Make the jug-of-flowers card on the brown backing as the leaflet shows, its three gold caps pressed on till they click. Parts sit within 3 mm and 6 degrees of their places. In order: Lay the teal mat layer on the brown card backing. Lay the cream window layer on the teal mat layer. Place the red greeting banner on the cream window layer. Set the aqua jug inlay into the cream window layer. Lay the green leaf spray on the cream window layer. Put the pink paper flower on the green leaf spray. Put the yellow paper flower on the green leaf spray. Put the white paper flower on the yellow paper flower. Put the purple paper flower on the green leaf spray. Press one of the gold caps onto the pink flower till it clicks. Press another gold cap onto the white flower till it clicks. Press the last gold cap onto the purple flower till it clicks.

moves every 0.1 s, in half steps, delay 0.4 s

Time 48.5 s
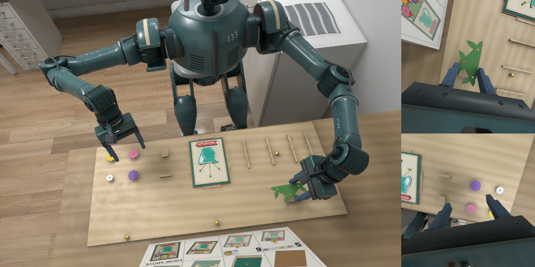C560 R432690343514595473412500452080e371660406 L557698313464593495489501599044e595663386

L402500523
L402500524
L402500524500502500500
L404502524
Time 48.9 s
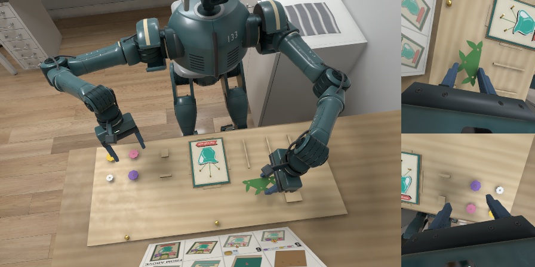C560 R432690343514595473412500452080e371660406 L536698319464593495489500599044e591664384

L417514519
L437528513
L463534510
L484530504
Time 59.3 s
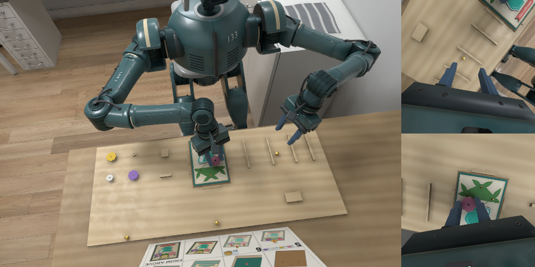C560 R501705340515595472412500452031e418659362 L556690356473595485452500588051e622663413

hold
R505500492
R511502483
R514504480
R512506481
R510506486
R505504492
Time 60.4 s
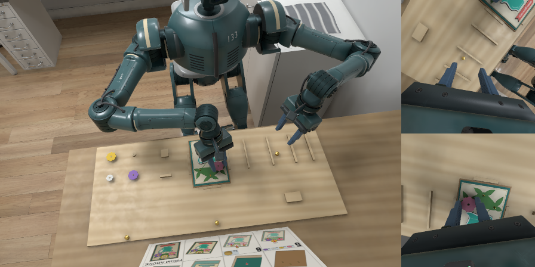C560 R504706335515595472412500452031e421660361 L556690356473595485452500588051e622663413

R500508500
R500504500
R500502500
hold
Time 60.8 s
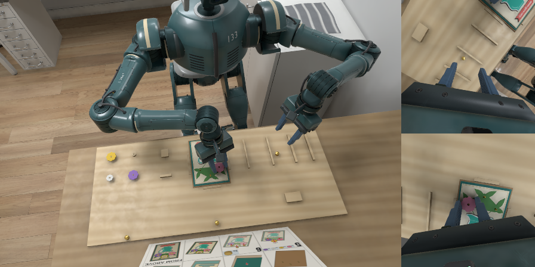C560 R504708335515595472412499452031e422661361 L556690356473595485452500588051e622663413

hold
R500502500502498499510
R500500500502498499507
R499500498500500500500
hold
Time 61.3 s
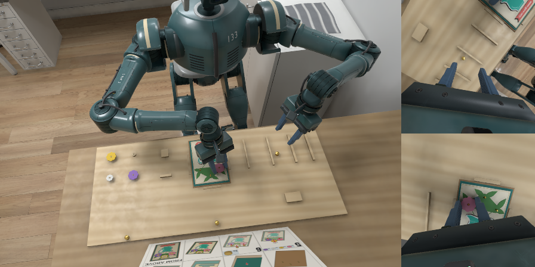C560 R504709335515595472412499452031e422662361 L556690356473595485452500588051e622663413

R500500500
hold
hold
R500490500500500500506
R500478500
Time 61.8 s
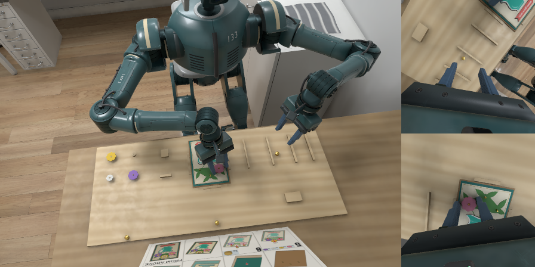C560 R504709335515595472412500452038e421662361 L556690356473595485452500588051e622663413

R498468501
R494462500
R474458504500506500500
R448460509503512501500
R421474513503518501500
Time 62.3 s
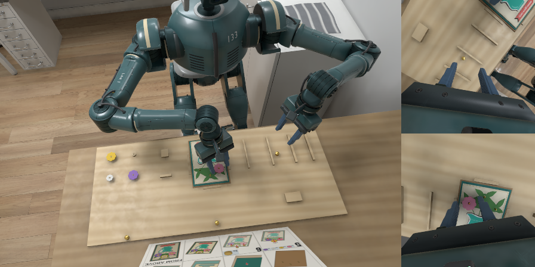C560 R504706335515595472412500452044e422661361 L556690356473595485452500588051e622663413

R405490515501522502500
R397498516501522502500
R395500517503522501500e417498551
R395502517503522501500
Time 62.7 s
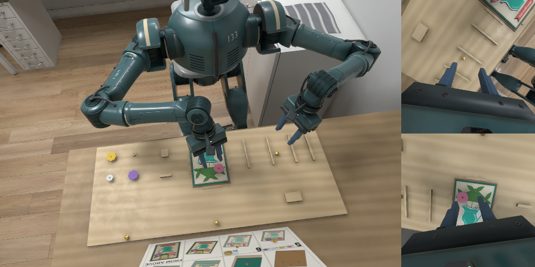C560 R496697336513595472410500457044e417657363 L556690356473595485452500588051e622663413

R395500517500522500500
R397500516500522500500
R398502518501524502500
R397502516501524502500
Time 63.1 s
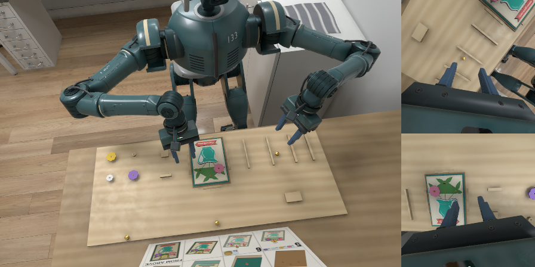C560 R473697340508595471404500473044e399656372 L556690356473595485452500588051e622663413

R397500516501522502500e443504582
R395500517501522502500e448500588
R397500516500522500500e455506590
R397500516500522500500
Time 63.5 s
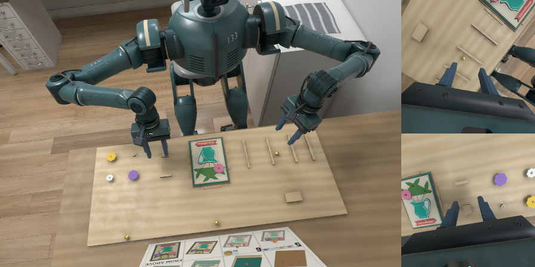C560 R453697343504595470401500488044e383659387 L556690356473595485452500588051e622663413

R399500515498522501500
R411510515498524501500
R428522513498522501500
R455528506498518501500
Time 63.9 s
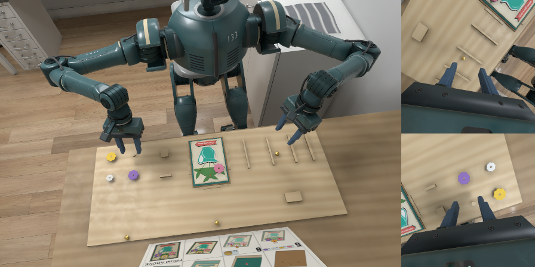C560 R427697348498595470400500507044e371660406 L556690356473595485452500588051e622663413

R482526503498514501500
R496518500498508501500
R500508500
R502504499
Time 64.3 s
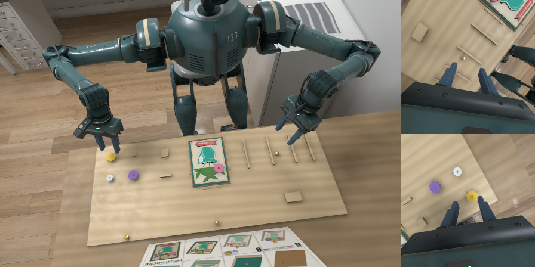C560 R409700351493595469403500523044e366662423 L556690356473595485452500588051e622663413

hold
R500500500
hold
hold
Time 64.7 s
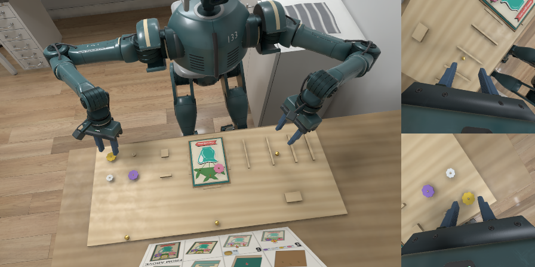C560 R408703351491595469404500528044e366663426 L556690356473595485452500588051e622663413

hold
R499506498
R498514494503502501500
R497518493
R497520493500500500500
R498520494
R498518494
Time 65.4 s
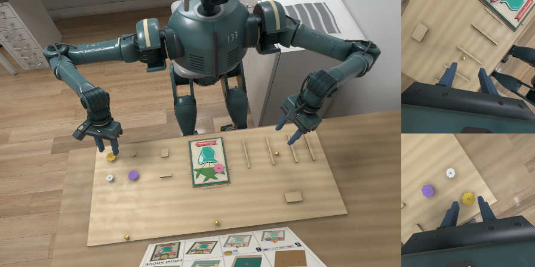C560 R408704351491595469404500528044e366663426 L556690356473595485452500588051e622663413

R499512496
R499506498
hold
hold
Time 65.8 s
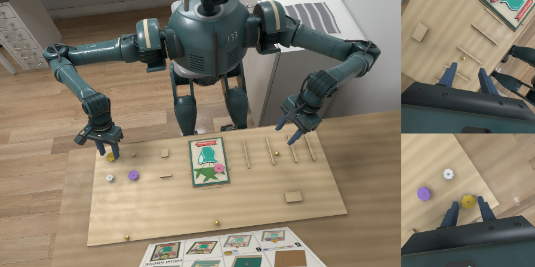C560 R408708349491595470404500529044e366663425 L556690356473595485452500588051e622663413

hold
R500500500500500500476
hold
hold
hold
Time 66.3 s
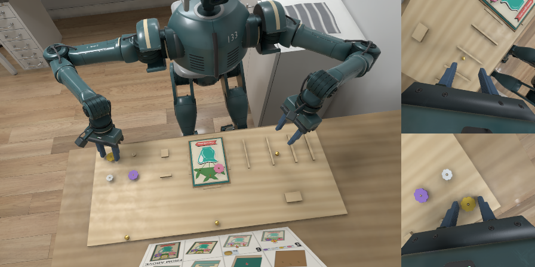C560 R407710349491595469404500529044e366663425 L556690356473595485452500588051e622663413

hold
hold
hold
hold
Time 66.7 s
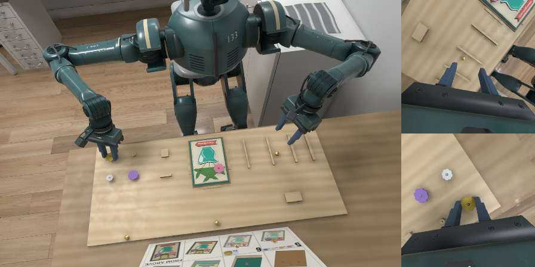C560 R407710349491595469404500529032e366663425 L556690356473595485452500588051e622663413

R500490500
R500478500
R502468499
R506464498
R522458496
R545456494
R571470490
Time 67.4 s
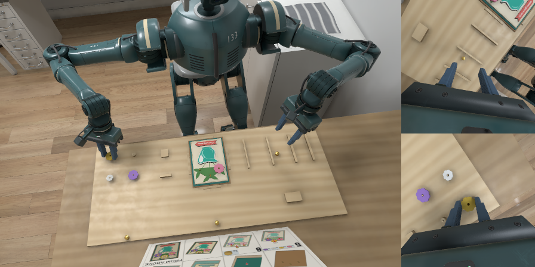C560 R407707349491595469404500529031e366663424 L556690356473595485452500588051e622663413

R591488485
R599498484
R601502485e547484405
R601502485
